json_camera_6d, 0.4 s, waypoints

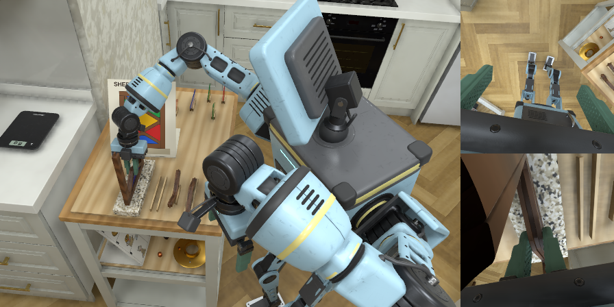R -347 61 1259, -6 82 57, 100 9 -3, 15. L -6 163 678, -5 70 71, -44 -65 61, 110. Base. Camera 1919, 4 -70 -71
{"right": {"position": [-0.347, 0.061, 1.259], "rotation": [0.076, -0.569, 0.819, 0.996, 0.089, -0.031], "gripper": 0.015}, "left": {"position": [-0.006, 0.163, 0.678], "rotation": [-0.895, 0.282, -0.345, -0.443, -0.653, 0.615], "gripper": 0.110}, "base": [0.000, 0.000, 0.000]}

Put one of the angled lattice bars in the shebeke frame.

{"right": {"position": [-0.347, 0.063, 1.261], "rotation": [0.076, -0.569, 0.819, 0.996, 0.090, -0.030], "gripper": 0.032}, "left": {"position": [-0.006, 0.163, 0.678], "rotation": [-0.895, 0.283, -0.345, -0.443, -0.653, 0.615], "gripper": 0.110}, "base": [0.000, 0.000, 0.000]}
